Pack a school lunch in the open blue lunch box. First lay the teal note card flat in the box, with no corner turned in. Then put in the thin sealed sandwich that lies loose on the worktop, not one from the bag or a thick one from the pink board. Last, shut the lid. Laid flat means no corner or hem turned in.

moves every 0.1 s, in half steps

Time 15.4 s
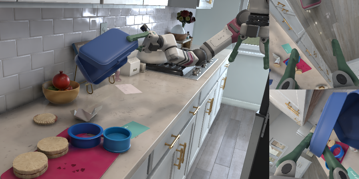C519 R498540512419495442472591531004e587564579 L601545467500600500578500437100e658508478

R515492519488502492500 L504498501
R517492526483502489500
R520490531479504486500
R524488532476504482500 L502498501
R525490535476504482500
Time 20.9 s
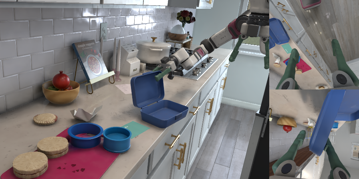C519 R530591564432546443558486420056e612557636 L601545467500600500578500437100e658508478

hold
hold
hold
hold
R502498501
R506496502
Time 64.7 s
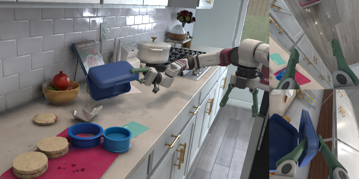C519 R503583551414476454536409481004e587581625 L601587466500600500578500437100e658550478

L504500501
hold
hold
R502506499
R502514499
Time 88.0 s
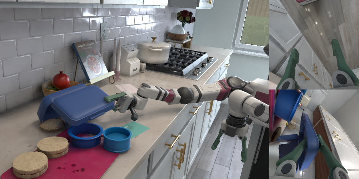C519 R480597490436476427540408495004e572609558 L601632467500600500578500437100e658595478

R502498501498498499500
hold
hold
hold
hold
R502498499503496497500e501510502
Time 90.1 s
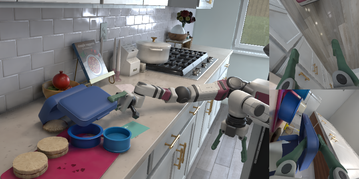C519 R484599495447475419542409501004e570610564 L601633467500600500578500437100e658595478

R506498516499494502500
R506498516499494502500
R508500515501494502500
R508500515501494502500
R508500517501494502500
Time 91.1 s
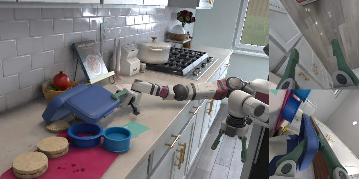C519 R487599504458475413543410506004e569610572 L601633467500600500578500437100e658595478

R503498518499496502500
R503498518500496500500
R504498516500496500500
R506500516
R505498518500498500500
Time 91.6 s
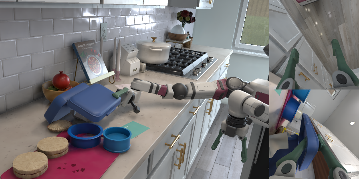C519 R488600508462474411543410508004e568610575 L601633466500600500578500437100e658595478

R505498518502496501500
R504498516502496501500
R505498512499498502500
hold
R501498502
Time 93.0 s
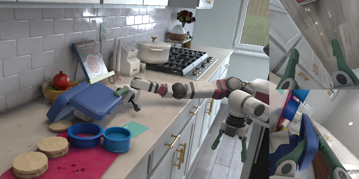C519 R489599512464474410543410509004e568610578 L601633467500600500578500437100e658595478

R499498483
R499498475500502500500
R500500471502504501500
R502500473
R502500478500502500500
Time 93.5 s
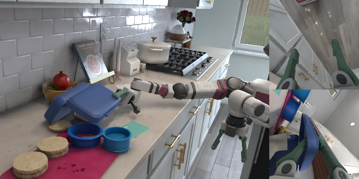C519 R488599506462475411543410507004e568608573 L601633467500600500578500437100e658595478

R502500478500502500500
R504502478
R507502477501500502500
R508500481
R509498497500496500500
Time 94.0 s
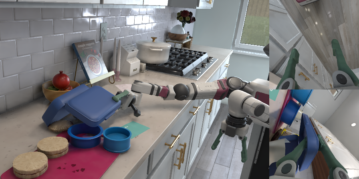C519 R488600500460475412544410505004e569608569 L601633466500600500578500437100e658595478

R511498512500492500500
R513498520500490500500
R512496522500492500500
R513496520500492500500
R510496522500492500500
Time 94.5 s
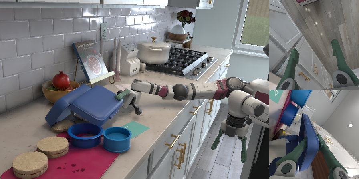C519 R491600504467475409543410509004e568610574 L601633467500600500578500437100e658595478

R510496522502492501500
R511496520502492501500
R511498520500492500500
R513498520499494502500
R511498518499494502500
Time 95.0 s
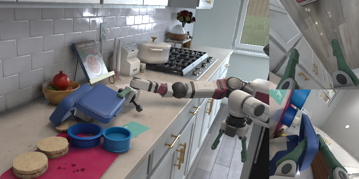C519 R494600510473476407542410512004e568609578 L601633467500600500578500437100e658595478

R509496517500494500500
hold
R505498504
hold
hold
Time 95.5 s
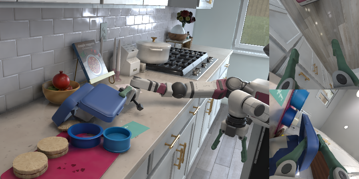C519 R495600512476476406541410513004e568610580 L601633467500600500578500437100e658595478

R502496492
R503494484502498501500
R506496487502496499500
R512496495502494499500
R514498510502492501500
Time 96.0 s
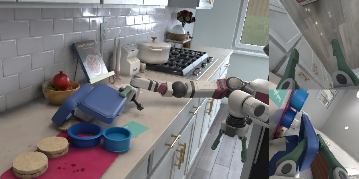C519 R495599510477477405541409512004e568608578 L601633466500600500578500437100e658595478

R517496522500490500500
R515496525500490500500
R515496525500492500500
R516496524500492500500
R516498524499492502500
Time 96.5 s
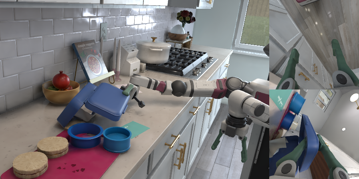C519 R499599516485477404539409515004e568608582 L601633467500600500578500437100e658595478

R514496525500492500500
R514496525498492499500
R512496524496494499500
R511496526496494499500
R513496527498494499500
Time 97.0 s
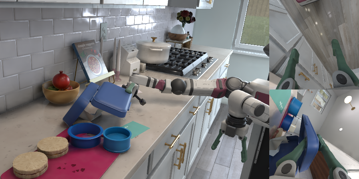C519 R501599522490476403537409519004e568606585 L601633466500600500578500437100e658595478

R514496525500494500500
R516498524501494502500
R516500524503494505500
R517500522503494505500
R517498522503494505500
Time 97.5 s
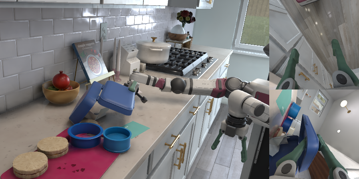C519 R505599529497477403536409521004e568607590 L601633467500600500578500437100e658595478

R515498521501494502500
R511498518499494502500
R507498511
hold
hold
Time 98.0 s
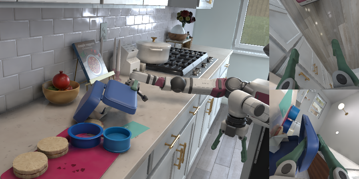C519 R507599533501477403536409521004e569605591 L601633467500600500578500437100e658595478

hold
hold
hold
R504498499
R506498500
hold
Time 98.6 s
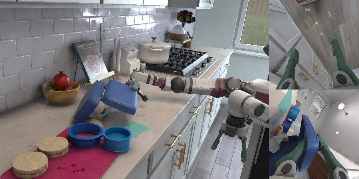C519 R508599533501477403536409521004e569606593 L601633467500600500578500437100e658595478

hold
hold
R503498490
R505500483498498501500
R507502477496496499500
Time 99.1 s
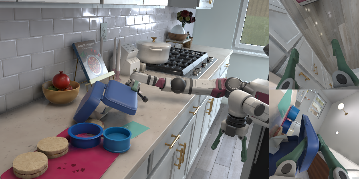C519 R508599531501476403536410522004e569607592 L601632467500600500578500437100e658595478

R507500475496496499500
R512498487500494500500
R518496501501492502500
R521496513503490503500
R520494518503490503500
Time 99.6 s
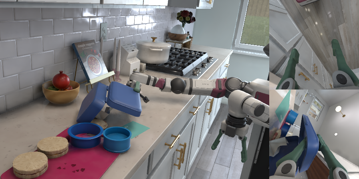C519 R511599529507477403535409524004e569607590 L601633467500600500578500437100e658595478

R517494520501492502500
R514496517499494502500
R509498511
hold
hold
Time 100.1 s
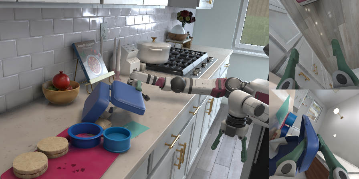C519 R513599533511478403534409525004e569606592 L601633467500600500578500437100e658595478

hold
R507498506501498502500
R510498515501496502500
R513498520501494502500
R514498523501494502500
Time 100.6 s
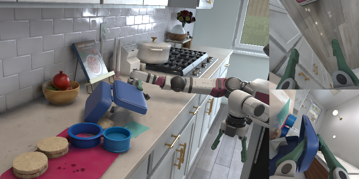C519 R515599536514479403534409524004e569605593 L601633467500600500578500437100e658595478

R516496524
R516496524499496502500
R514498523499494502500
R509498517499494502500
R508498509
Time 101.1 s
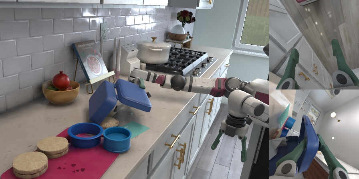C519 R518599542518480404533409525004e569604596 L601632467500600500578500437100e658595478

hold
hold
hold
hold
R501494498497500497500
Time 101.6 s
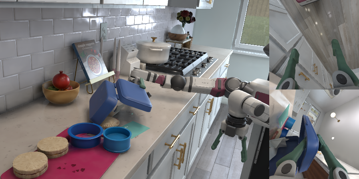C519 R518599542518480404533409526004e569605596 L601633467500600500578500437100e658595478

R496490499496502493500
R492486500493502488500
R487482500492504483500
R484482499493506481500
R483482501491506481500
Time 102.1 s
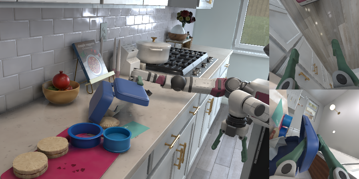C519 R515595542511471405521407531004e570605597 L601632467500600500578500437100e658595478

R477478500492506479500
R472474496494508477500
R467472490496510478500
R466472488498510479500
R464474487498512479500
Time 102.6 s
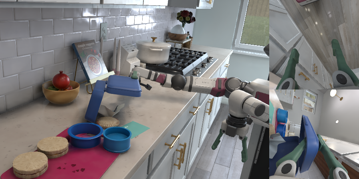C519 R507587540498466406506406534004e570604597 L601632467500600500578500437100e658595478

R462474487498512479500
R460478488500514479500
R460480488500514479500
R461480491498514479500
R461482491498514479500
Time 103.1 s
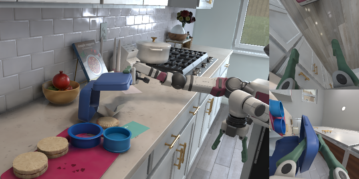C519 R497580536481467408492407535004e569602595 L601632466500600500578500437100e658595478

R461484492497514480500
R461486492497514480500 L500500500
R462486493497514480500
R462488493497516480500
R461488492497516480500
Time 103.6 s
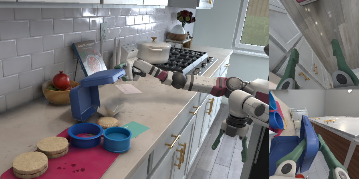C519 R487575534463469413482410540004e569600592 L601632467500600500578500437100e658595478

R462488493497514480500
R462488493497516480500
R464490496497516482500 L500500500
R467492499494516484500
R469492499494516486500
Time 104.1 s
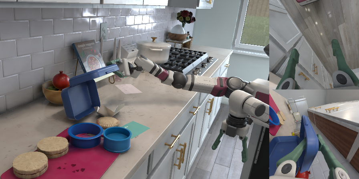C519 R478571532447473420474415546004e568599587 L602632466500600500578500437100e658595478

R475496501495512488500
R481498501497510491500
R487500500
hold
hold
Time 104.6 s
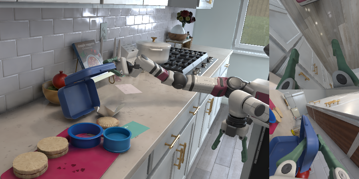C519 R475570533441473424474417549004e568598585 L601632467500600500578500437100e658595478

hold
R498492506501502498500
R495480511499504496500
R495458517499506496500
R501438519499508496500
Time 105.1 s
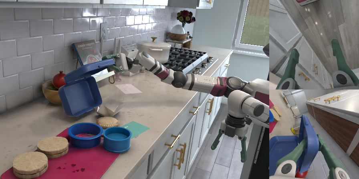C519 R473565535437477426471418550004e568596584 L601633467500600500578500437100e658595478

R511430512502506494500
R520428504500504494500
R528434496498504491500
R531440493498502487500
R534446491498500485500
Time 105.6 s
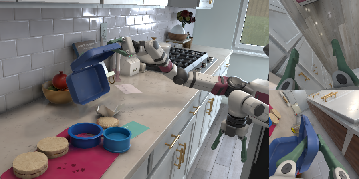C519 R479548536432486428463422550004e568591582 L601633467500600500578500437100e658595478

R538452492498500485500
R538458492499502483500
R533462493496502484500
R526470495497500489500
R518480497498500493500
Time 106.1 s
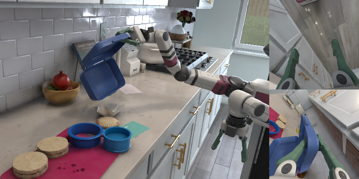C519 R487539534430497429452429551004e569586579 L601633466500600500578500437100e658595478

R509488498
hold
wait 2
R502498501
L502498501
L502496501
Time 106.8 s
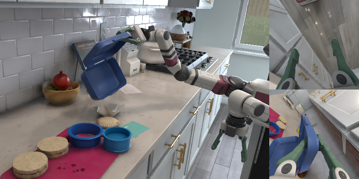C519 R488538534429497429451430552004e569585578 L601632467500600500578500437100e658595478

Re498500506 L502492501e500494500
Re497500510 L502488501e500490500
Re497502512 L502486501e500488500
Re496502513 L502486501e500486500
Re497500516 L502482501e500482500
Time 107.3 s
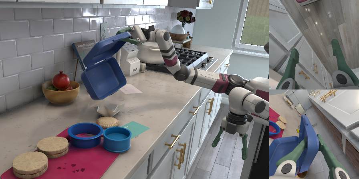C519 R488538534429497429451430552004e568586580 L601629467500600500578500437100e658592478

Re497500516 L502480501e500480500
Re499498518 L502476501e500478500
R502498501e498498520 L502474499e500474500
Re500496521 L502472499e500472500
Re500494523 L502470501e500470500
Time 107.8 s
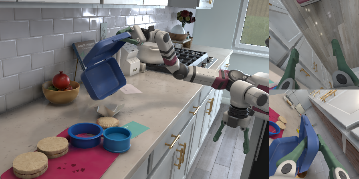C519 R488538534429496429452430552004e568585585 L601623467500600500578500437100e658586478

Re501492525 L502468501e500468500
R504498501e501490525 L502466501e500466500
Re503490524 L502464501e500464500
Re503486524 L502462501e500462500
Re503484524 L502460501e500460500
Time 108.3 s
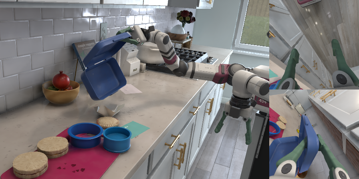C519 R488538534429496429451430552004e569582592 L601613467500600500578500437100e658576478

Re504482522 L502458501e500460500
Re504482522 L502456501e500458500
Re506480521 L502456501e500456500
Re506480521 L502456501e500456500
Re505478518 L502456501e500456500
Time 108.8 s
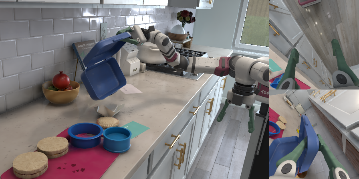C519 R488538534429496429452430552004e570577598 L601601467500600500578500437100e658564478

Re506478516 L502454499e500454500
Re506478514 L502454499e500454500
Re507478512 L502452501e500454500
Re507478511 L502452501e500454500
Re507478511 L502452501e500454500
